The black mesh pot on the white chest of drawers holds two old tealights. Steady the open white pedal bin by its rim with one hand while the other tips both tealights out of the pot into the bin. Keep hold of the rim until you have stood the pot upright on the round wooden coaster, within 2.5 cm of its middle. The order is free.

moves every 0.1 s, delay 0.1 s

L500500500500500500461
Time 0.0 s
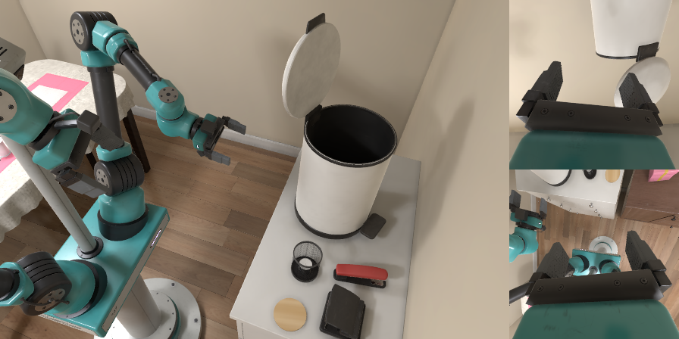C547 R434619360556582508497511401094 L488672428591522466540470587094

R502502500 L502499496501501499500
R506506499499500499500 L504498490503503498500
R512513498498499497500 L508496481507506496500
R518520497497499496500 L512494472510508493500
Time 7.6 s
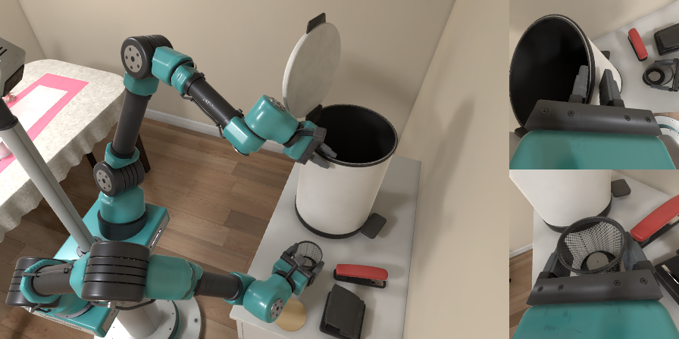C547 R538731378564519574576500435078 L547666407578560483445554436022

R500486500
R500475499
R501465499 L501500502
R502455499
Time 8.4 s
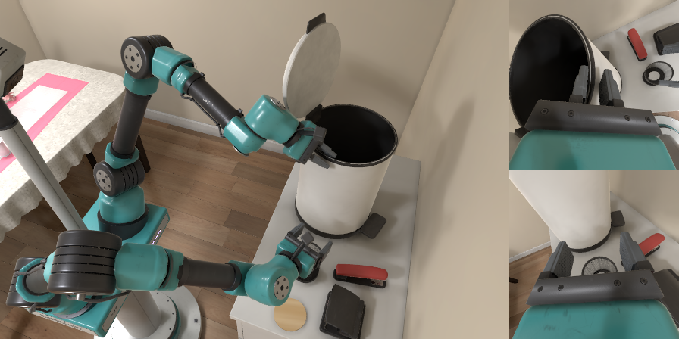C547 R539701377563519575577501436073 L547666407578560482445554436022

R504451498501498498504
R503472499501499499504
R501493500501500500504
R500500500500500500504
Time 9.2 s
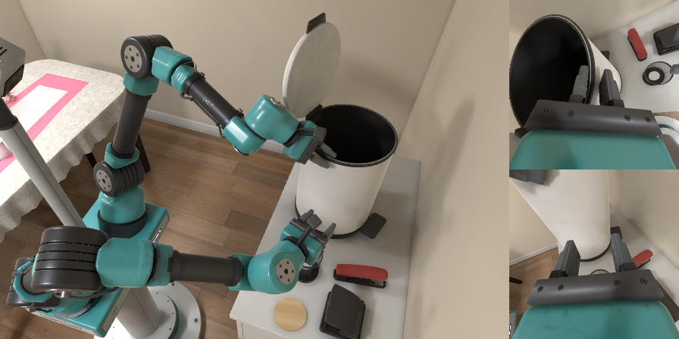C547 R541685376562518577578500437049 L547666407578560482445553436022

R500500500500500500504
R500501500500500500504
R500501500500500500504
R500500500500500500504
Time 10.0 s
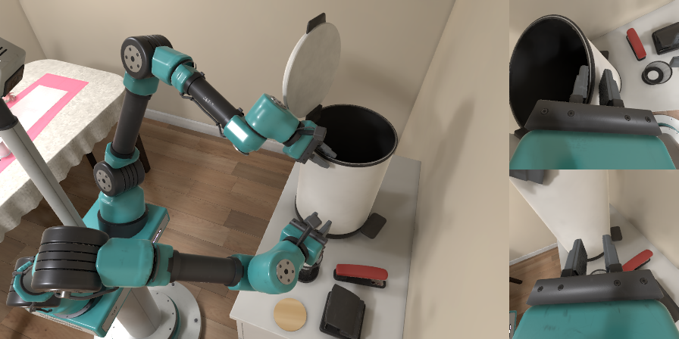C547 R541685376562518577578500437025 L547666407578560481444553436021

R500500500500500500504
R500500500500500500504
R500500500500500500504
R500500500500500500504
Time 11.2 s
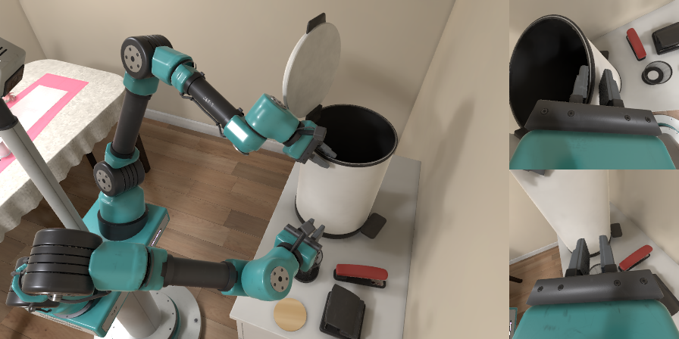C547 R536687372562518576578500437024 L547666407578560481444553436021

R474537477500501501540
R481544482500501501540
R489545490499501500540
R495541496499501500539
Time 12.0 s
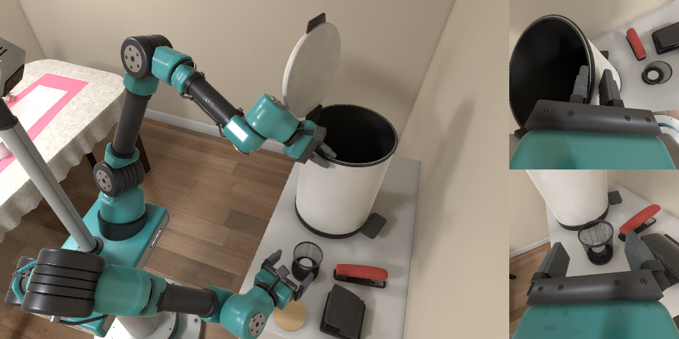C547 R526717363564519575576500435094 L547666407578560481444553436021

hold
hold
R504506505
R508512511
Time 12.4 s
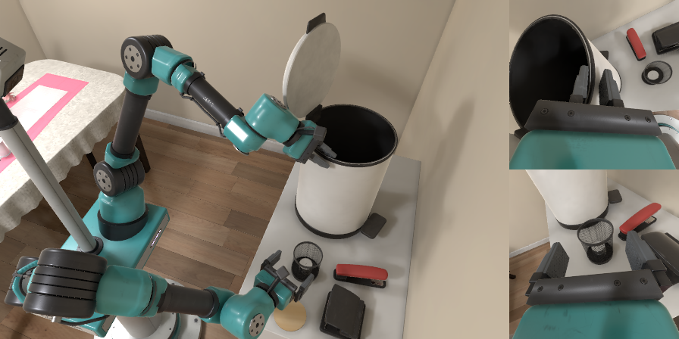C547 R526717363564519574576499435094 L547666407578560481444553436021

R514518518
R518521521
R518521520
R515517517
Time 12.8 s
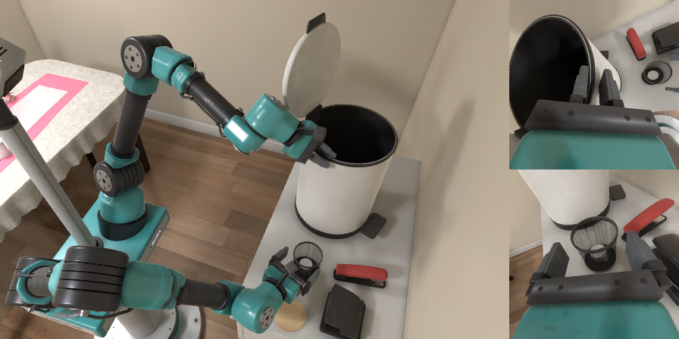C547 R532726371564519575576500435094 L547666407578560481444553436021

R512514514
R510511511
R506507507
R503504503500500501493
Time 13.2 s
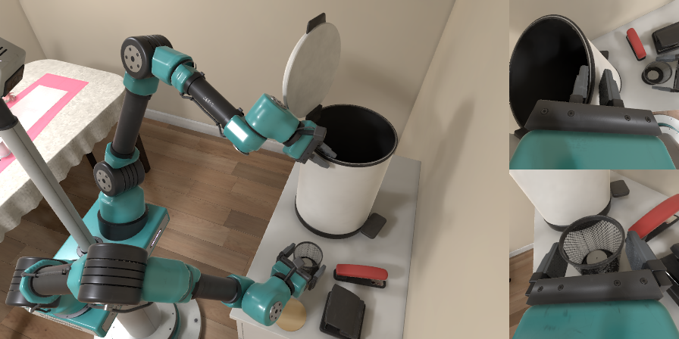C547 R537731377564519575576500435094 L547666407578560481444553436021

R502501502
R501501501
R500500500500500500493
hold
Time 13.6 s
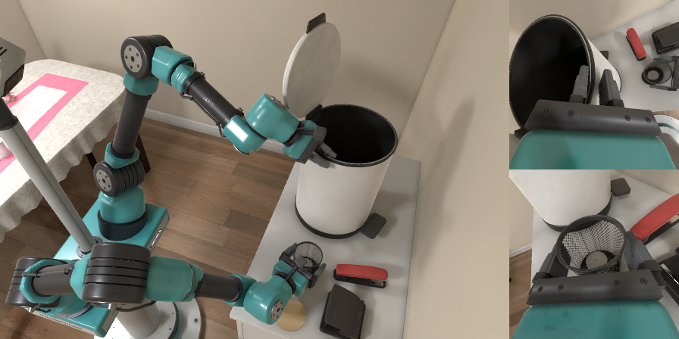C547 R538732378564519575576500435083 L547666407578560481444553436021

R500500500500500500493
hold
hold
hold
R500494500500500500493
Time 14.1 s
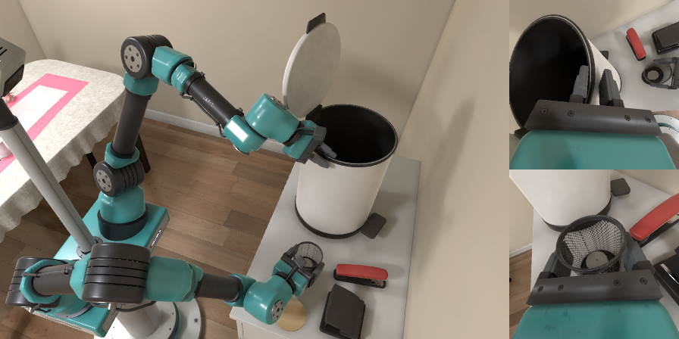C547 R538732377564519575576500435077 L547666407578560481444553436021

R500487500500500500504
R500475500
R501465499
R502454499
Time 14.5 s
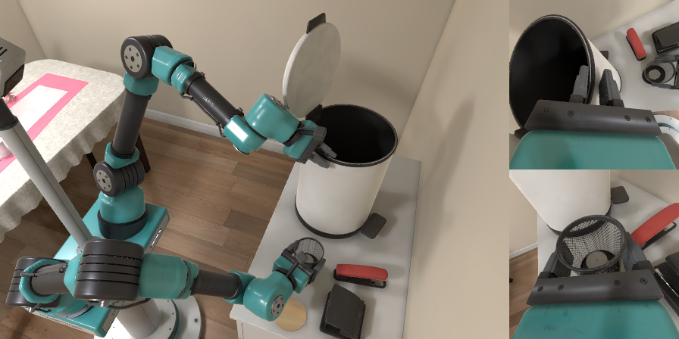C547 R538724377564520575576500435077 L547666407578560481444553436021

R503449499500499499500
R504445498
R504445497501499499500
R504445497501498499500
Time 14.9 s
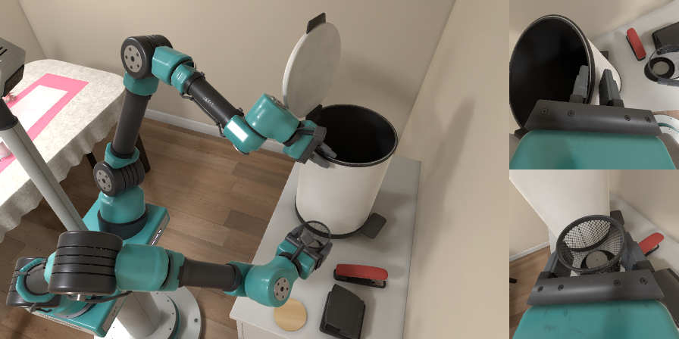C547 R539702377563519575577500436077 L547666407578560481444553436021

R505445497501498499500
R505445498502498499500
R505445499502498498500
R506445499502497498500
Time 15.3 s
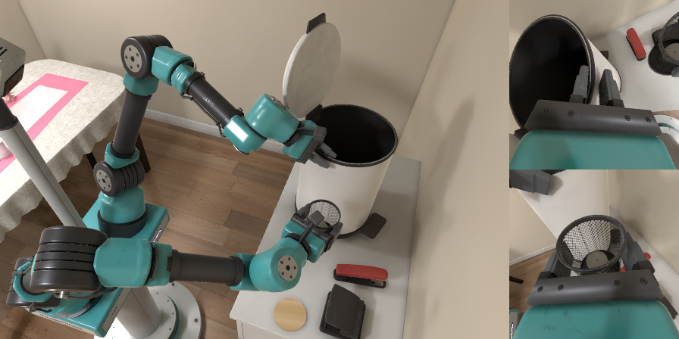C547 R541678376561517577579500438077 L547666407578560481444553436021

R505444501503497498500
R505445503505498500500
R505445505507498503500
R505446507509498506500
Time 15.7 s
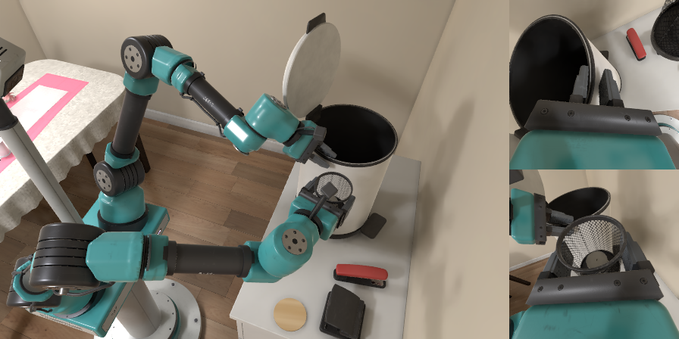C547 R544653377558513580581503441077 L547666407578560481444553436021

R504446511512498508500
R504450515513498511500
R503455518514498513500
R503462521514498513500
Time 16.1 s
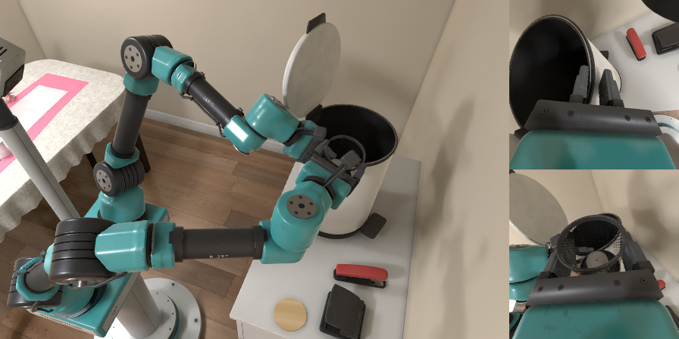C547 R545631382554507584580524446077 L547666407578560481444553436021

R502467525514498513500
R503474529513498514500
R503477534513497514500
R504484539512497514500
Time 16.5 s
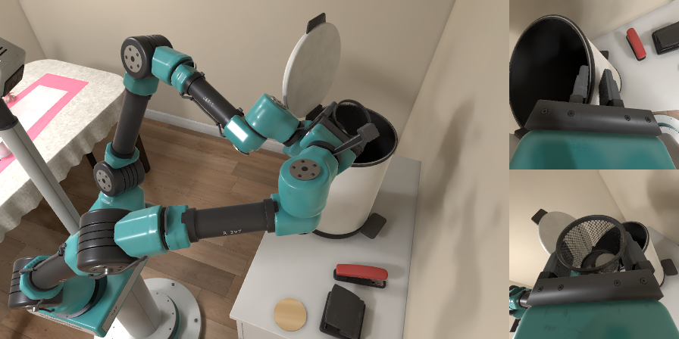C547 R546617394550501586574551456077 L547666407578560481444553436021

R504490544512497514500
R505497549511498513500
R507503551509498511500
R507508549507498508500
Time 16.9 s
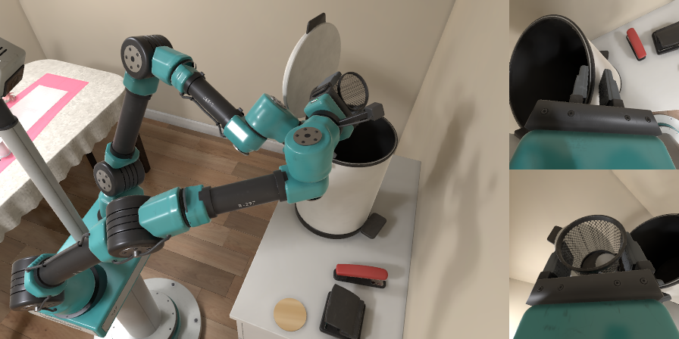C547 R548614414547497588563571469077 L547666407578560481444553436021

R507511541505499506500
R505508527503499504500
R504507517502499502500
R502503508
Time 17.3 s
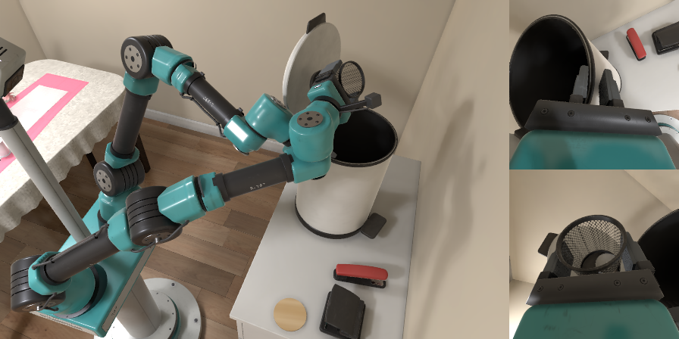C547 R551618430546495589557578475077 L547666407578560481444553436021

hold
hold
hold
R500500500504500507500
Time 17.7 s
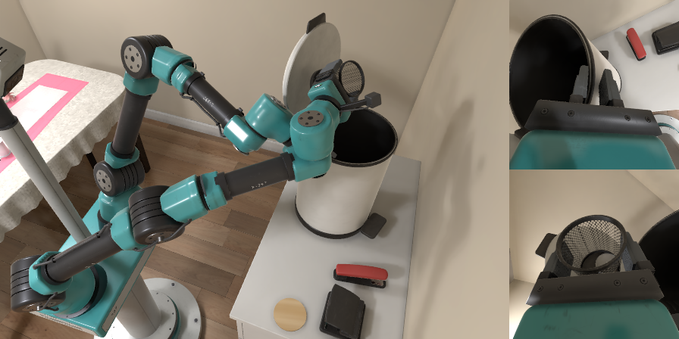C547 R551619431545495589557578475077 L547666407578560481444553436021

R500500500508499515500
R499499500511499521500
R500500499513499525500
R499499500514498528500
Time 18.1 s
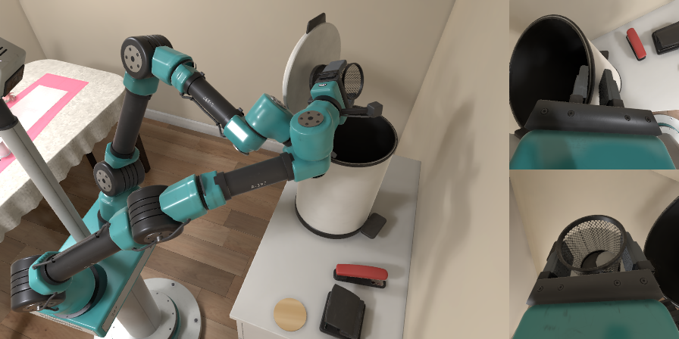C547 R551619431546494589536592487077 L547666407578560481444553436021

R500500500515498529500
R500499500516498529500
R500499500516498530500
R500500500515498529500
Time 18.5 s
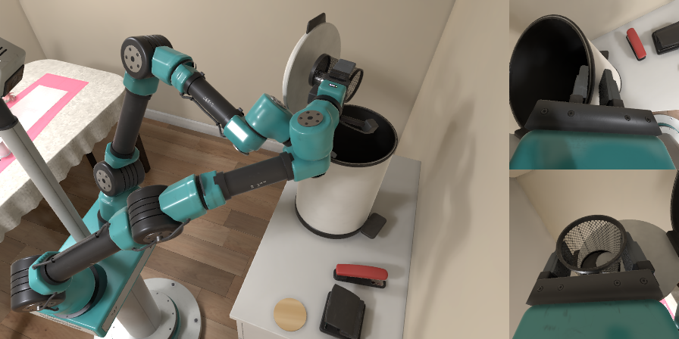C547 R551619431546495589493599510077 L547666407578560481444553436021

R500500500514498528500
R500500500513498525500
R500501500512499522500
R500500500510499518500
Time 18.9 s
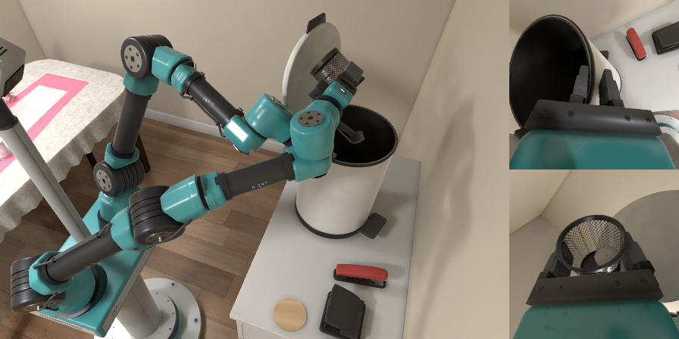C547 R551619431545495589454584528077 L547666407578560481444553436021

R500500500507499513500
R500500500503500507500
hold
hold
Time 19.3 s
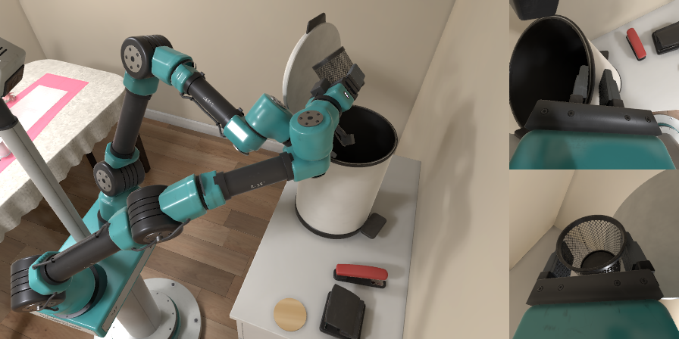C547 R551619431546495589441573535077 L547666407578560481444553436021

hold
R500500499495500490500
R500500500490501479500
R500500500485502471500
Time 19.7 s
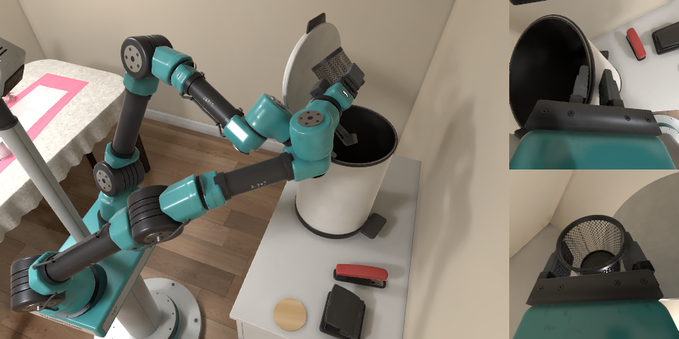C547 R551619431546495589449581531077 L547666407578560481444553436021

R500499500482502466500
R500500500481502463500
R500500500480503462500
R500499500480503462500
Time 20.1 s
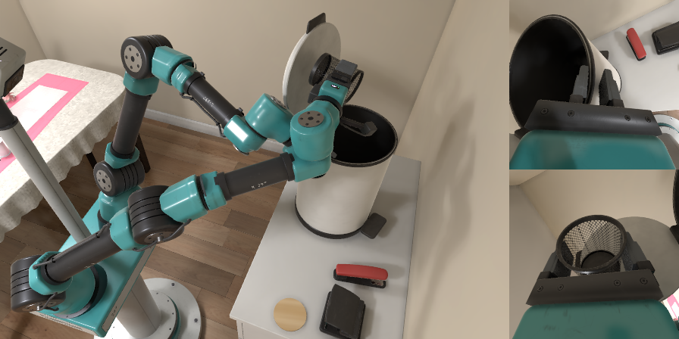C547 R551619431545495589499600507077 L547666407578560481444553436021

R500499500480502462500
R500500500483502466500
R500500498486502473500
R498495487491501483500
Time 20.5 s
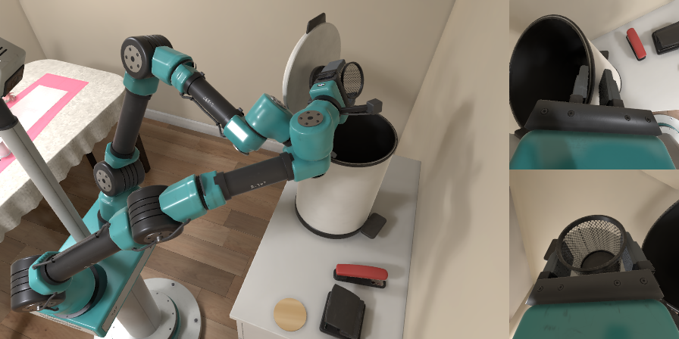C547 R551619431546495589550584480077 L547666407578560481444553436021

R497491473495501492500
R495489459496502494500
R494492451494502493500
R493495447492503491500
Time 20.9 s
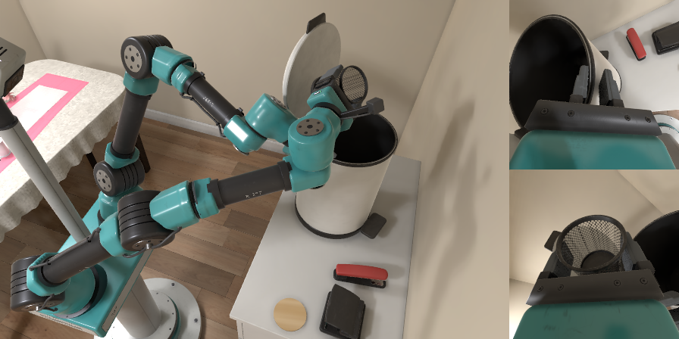C547 R549615417547496588561573471077 L547666407578560481444553436021

R494503447491503489500
R493510450489503488500
R493517453488504487500
R492523458488504486500
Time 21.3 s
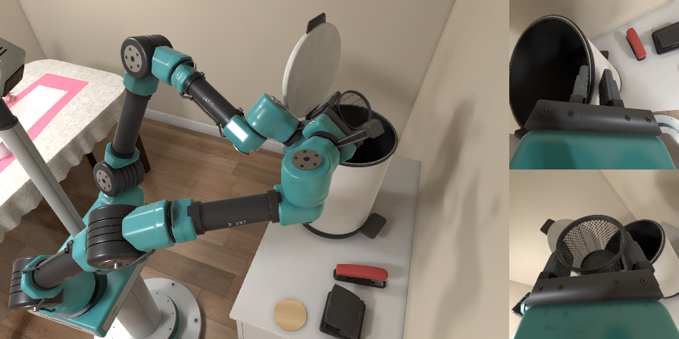C547 R547617395551500586571556458077 L547666407578560481444553436021

R492528462488503487500
R492534464487503487500
R492538467487503488500
R491542470487503489500
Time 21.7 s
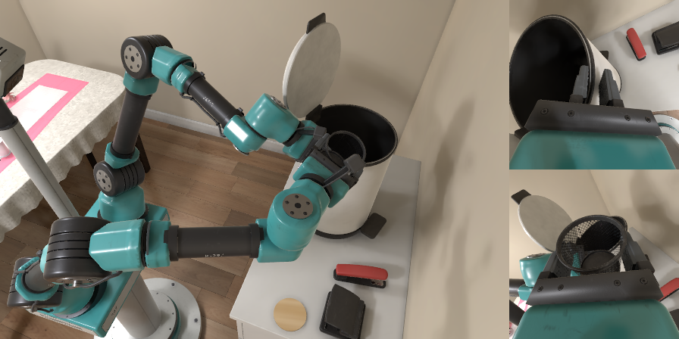C547 R543631378556505583578532446077 L547666407578560481444553436021

R491545471487503489500
R490547474489503491500
R490549476490503493500
R490548479491502494500
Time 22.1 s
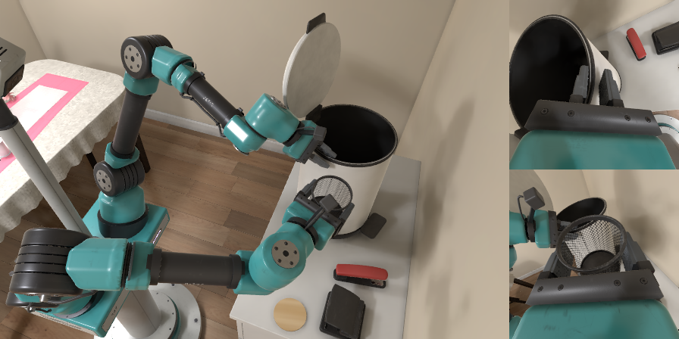C547 R539651366561510579578510439077 L547666407578560481444553436021

R490549481492502496500
R489550482495503499500
R489550483497503501500
R490551484498503502500
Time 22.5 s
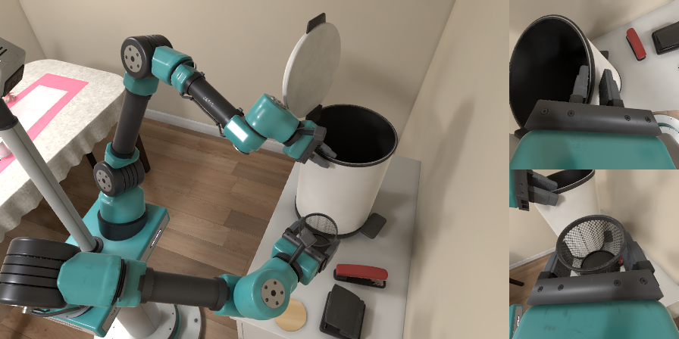C547 R534673357564514575576500435077 L547666407578560481444553436021

R490550485498503502500
R489551486498503502500
R490552487498503502500
R491552489498503501500
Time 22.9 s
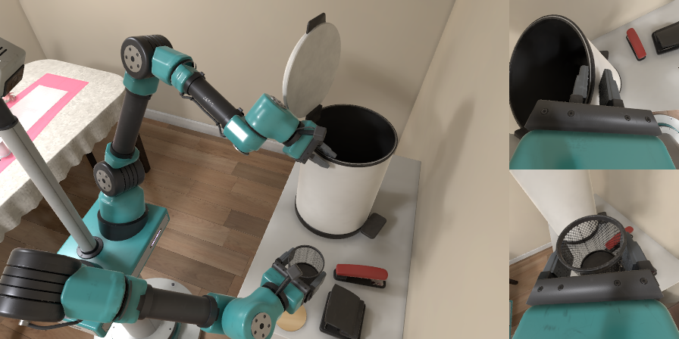C547 R530695350567518572573500432077 L547666407578560481444553436021

R491552490499502501500
R492548492500502501500
R493546493
R496536495500501500500
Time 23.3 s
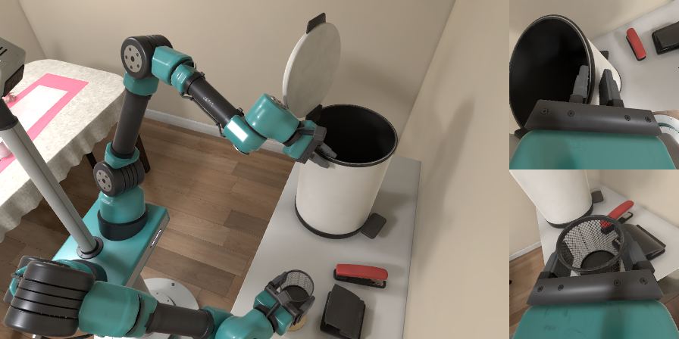C547 R526717346570519569571500429077 L547666407578560481444553436021

R498528498
R498521499
R499515499
R500509500499500500500
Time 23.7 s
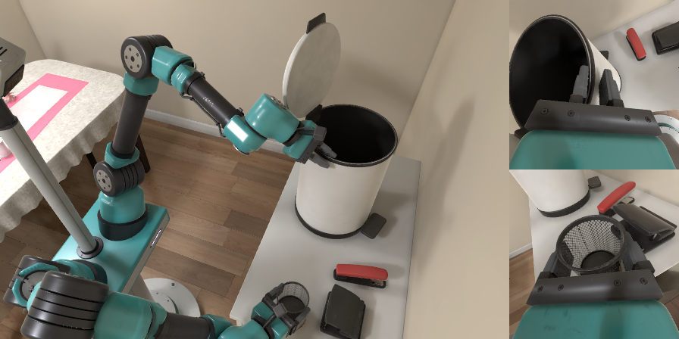C547 R525729345570519569570500429077 L547666407578560481444553436021

R500506500
hold
hold
R500500500
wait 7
R500500500500500500517
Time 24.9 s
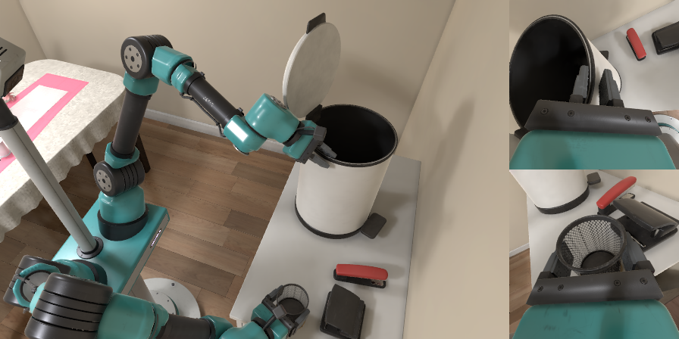C547 R525731345570519569570500429077 L547666407578560481444553436021

hold
hold
hold
L500500500501499499540
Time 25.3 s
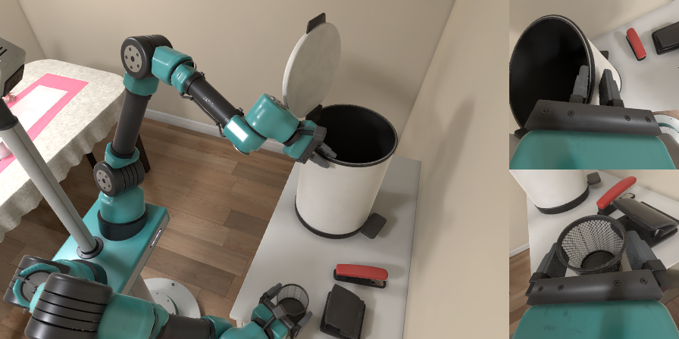C547 R525731345570519569570500429094 L547666407578560481444553436021

R498499498 L500500500501499499540
R495496496 L500499500500499499540
R490491491 L499499500500499499540
R485486485 L499498500500499500540
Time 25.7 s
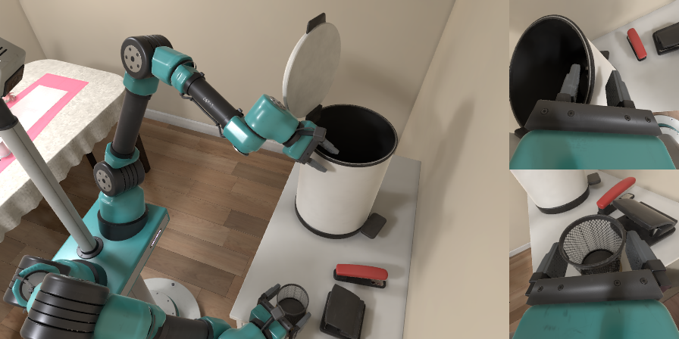C547 R524730344570519569570500429094 L547666407578560482445553436048

R479479478 L497496500500500500540
R473474474 L494493499500500500532
R472471474 L487488497
R475473477 L480482493
